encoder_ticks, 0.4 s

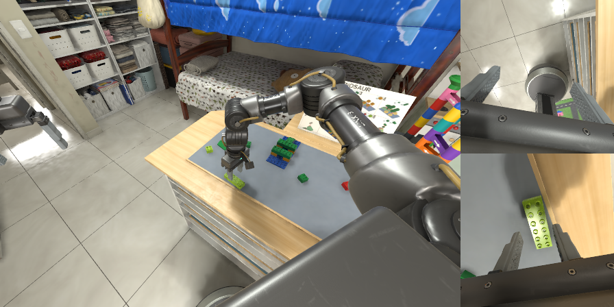R joints 91 32 -112 97 -69 -2 135, 523 -252 67, 0 0 -100, -34 94 0, 47. L joints 129 20 -129 80 -74 40 142, 591 259 360, 0 0 -100, 0 -100 0, 110. Torso joints 737. Base. Head -26 46. Camera 123 -35 654, 63 -30 -72, -44 -90 0
3085,2412,779,3155,1261,2028,3584,47,3516,2275,581,2953,1202,2501,3668,110,737,0,0,2048,1754,2570

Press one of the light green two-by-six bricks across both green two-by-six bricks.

3044,2399,770,3119,1289,2004,3551,47,3517,2276,582,2954,1202,2501,3669,110,737,0,0,2048,1754,2570
